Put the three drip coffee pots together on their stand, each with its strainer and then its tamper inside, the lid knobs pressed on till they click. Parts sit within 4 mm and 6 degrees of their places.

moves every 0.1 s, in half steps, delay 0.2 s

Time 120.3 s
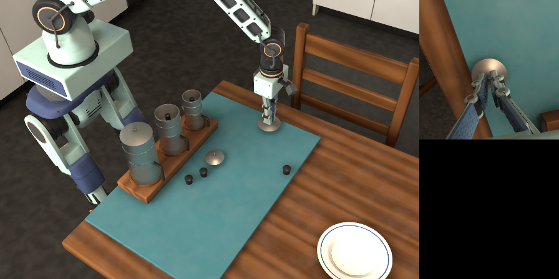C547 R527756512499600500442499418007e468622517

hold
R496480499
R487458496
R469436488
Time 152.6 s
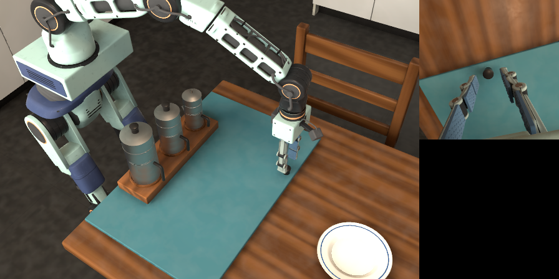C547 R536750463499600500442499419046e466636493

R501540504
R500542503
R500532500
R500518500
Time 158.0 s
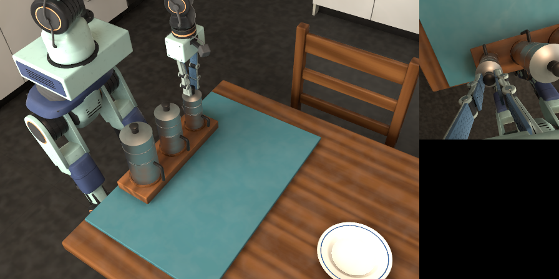C547 R470719510499600499442499418022e420577521

R500492500
hold
hold
hold
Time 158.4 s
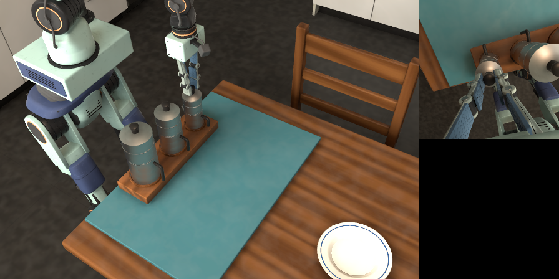C547 R470718510499600499442499418022e419577521

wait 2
R499504501
R497506500
R497506500
R499502499500500500514
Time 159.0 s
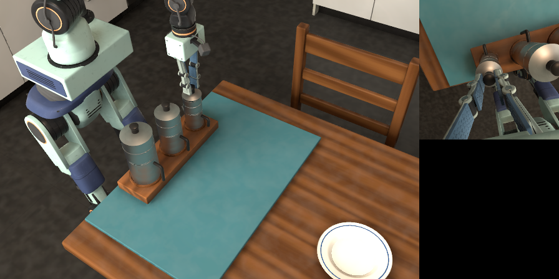C547 R470718510499600499442499418022e419577521

hold
hold
hold
hold
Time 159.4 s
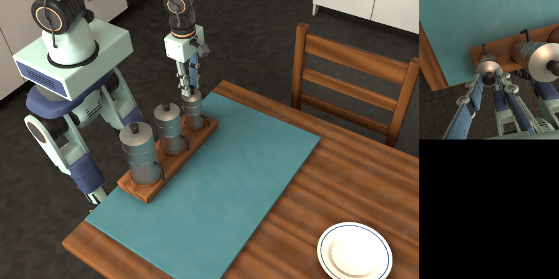C547 R469718510499600499442499418033e419577521

hold
R500482500
R500460500
R500436503
R503422506500500500540
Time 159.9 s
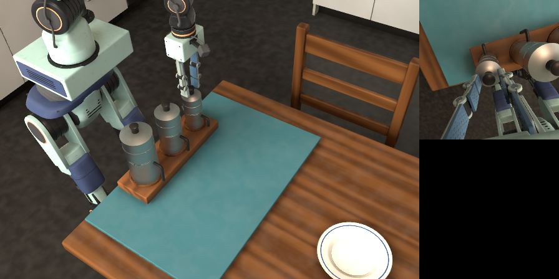C547 R470717510499600499442499418036e418577521

R507420513500500500540
R515428521500500500540
R524448533501500501535
R528470540
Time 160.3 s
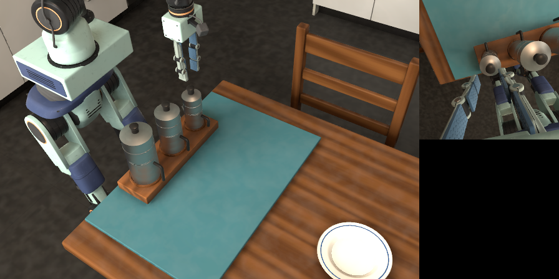C547 R470701511499600499442499418045e406573525

R525488534
R517498523
R508500511
hold
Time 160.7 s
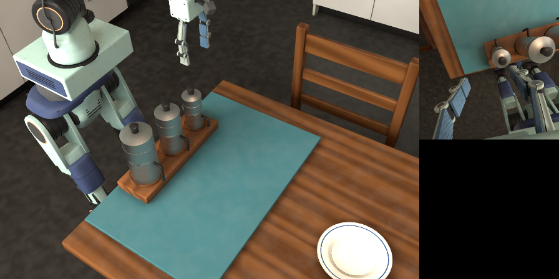C547 R476693518499600500442499418080e405573527

hold
hold
hold
hold
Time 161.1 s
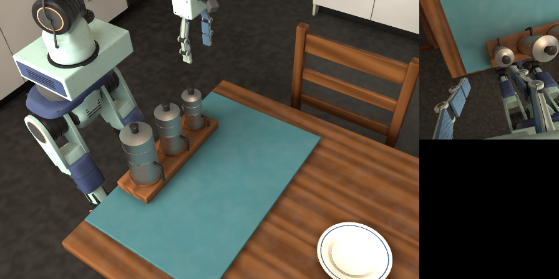C547 R477693520499600500442499418080e406573527

hold
hold
hold
hold
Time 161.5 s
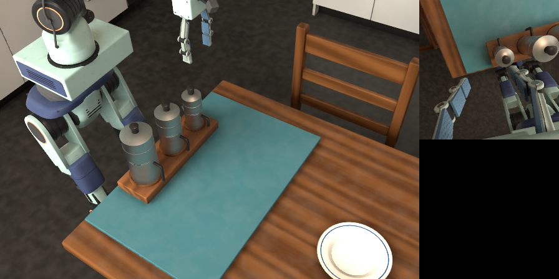C547 R477693520499600500442499418080e406573527

hold
hold
hold
hold
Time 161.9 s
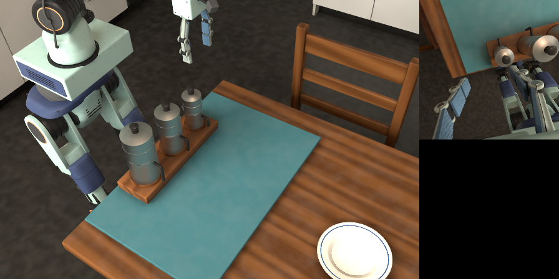C547 R477693520499600500442499418080e406573527

done
